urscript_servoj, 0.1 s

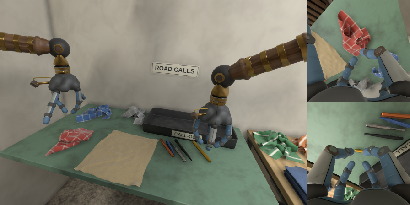R joints 57 87 -125 113 71 -59 66, 553 -301 105, 0 0 -100, 100 -6 0, 42, tips 0 -32 179, 30 0 179, 0 30 179, -30 0 180. L joints 78 71 -109 122 64 -84 -31, 509 359 158, 0 0 -100, -18 98 0, 18, tips 0 19 179, 146 0 158, 0 -19 179, -143 0 160. Torso joints 478. Base. Camera -42 -196 485, 90 22 -36, 26 -96 6
servoj([0.9867, 1.5213, -2.1827, 1.9784, 1.2437, -1.0382, 1.1553]) # right
rq_move(200) # right
set_thumb([0.000, -0.032, 0.179]) # right
set_index([0.030, 0.000, 0.179]) # right
set_middle([0.000, 0.030, 0.179]) # right
set_ring([-0.030, 0.000, 0.180]) # right
servoj([1.3585, 1.2443, -1.9047, 2.1308, 1.1193, -1.4746, -0.5425]) # left
rq_move(232) # left
set_thumb([0.000, 0.019, 0.179]) # left
set_index([0.146, 0.000, 0.158]) # left
set_middle([0.000, -0.019, 0.179]) # left
set_ring([-0.143, 0.000, 0.160]) # left
set_torso([0.478])
set_base([0.000, 0.000, 0.0000])

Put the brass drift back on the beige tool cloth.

servoj([0.9763, 1.5059, -2.1681, 1.9409, 1.2551, -1.0445, 1.1977]) # right
rq_move(202) # right
set_thumb([0.000, -0.030, 0.179]) # right
set_index([0.029, 0.000, 0.178]) # right
set_middle([0.000, 0.029, 0.178]) # right
set_ring([-0.029, 0.000, 0.179]) # right
set_thumb([0.000, 0.018, 0.178]) # left
set_index([0.145, 0.000, 0.158]) # left
set_ring([-0.146, 0.000, 0.157]) # left
set_base([0.000, 0.000, 0.0005])
